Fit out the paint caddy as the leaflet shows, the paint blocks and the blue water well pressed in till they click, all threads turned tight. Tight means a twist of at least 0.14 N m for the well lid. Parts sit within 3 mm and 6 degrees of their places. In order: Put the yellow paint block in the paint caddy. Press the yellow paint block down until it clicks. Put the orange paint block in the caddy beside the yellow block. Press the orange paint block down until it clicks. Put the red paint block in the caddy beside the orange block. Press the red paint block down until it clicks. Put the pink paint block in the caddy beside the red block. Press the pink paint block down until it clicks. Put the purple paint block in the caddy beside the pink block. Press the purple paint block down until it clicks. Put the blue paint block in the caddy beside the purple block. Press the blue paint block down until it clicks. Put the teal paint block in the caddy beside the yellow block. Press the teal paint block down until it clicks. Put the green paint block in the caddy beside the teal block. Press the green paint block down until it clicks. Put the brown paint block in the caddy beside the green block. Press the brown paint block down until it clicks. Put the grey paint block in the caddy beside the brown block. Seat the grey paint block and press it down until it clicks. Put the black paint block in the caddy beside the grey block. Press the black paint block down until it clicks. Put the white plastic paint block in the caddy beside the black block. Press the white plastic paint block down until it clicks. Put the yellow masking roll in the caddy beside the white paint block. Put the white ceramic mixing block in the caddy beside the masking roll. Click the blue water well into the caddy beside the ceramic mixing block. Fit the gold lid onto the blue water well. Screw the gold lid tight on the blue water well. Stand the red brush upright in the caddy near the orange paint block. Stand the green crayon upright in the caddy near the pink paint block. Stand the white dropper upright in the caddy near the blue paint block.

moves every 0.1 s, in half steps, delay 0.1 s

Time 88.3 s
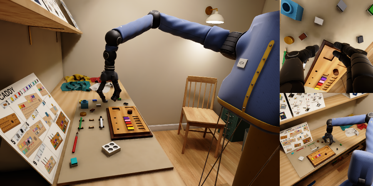C518 R457586490500600500579500561043t500466677i515532678m485532678e525456564

R415496586501496502500e494540510
R420498586
R424502581502498503500
R432508568502496503500
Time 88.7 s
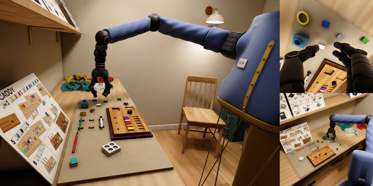C518 R439586509501600499578500563043t500466677i515532678m485532678e525462566

R453518547
R476524523
R494522506
hold
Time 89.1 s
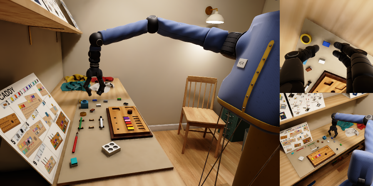C518 R428590520500600499576500565043t500466677i515532678m485532678e522465564

hold
hold
hold
hold
